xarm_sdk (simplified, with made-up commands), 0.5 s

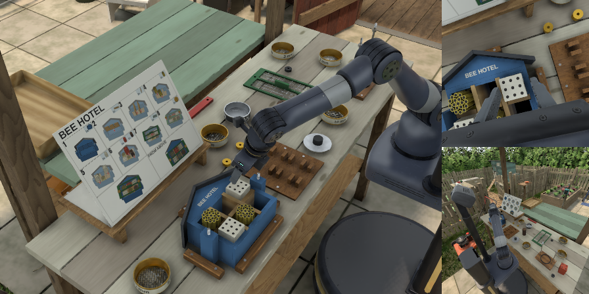R 400 547 156, 34 0 -94, -1 -100 0, 55. Base. Camera -120 1369 1139, 43 -60 -67, -81 -58 0
arm.set_servo_cartesian([399.6, 547.2, 155.8, 179.8, -19.9, -0.3])
arm.set_gripper_position(425)
base.move(0.0, 0.0, 0.0)

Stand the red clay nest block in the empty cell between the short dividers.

arm.set_servo_cartesian([398.8, 436.9, 185.9, 179.9, -17.9, 0.9])
arm.set_gripper_position(588)
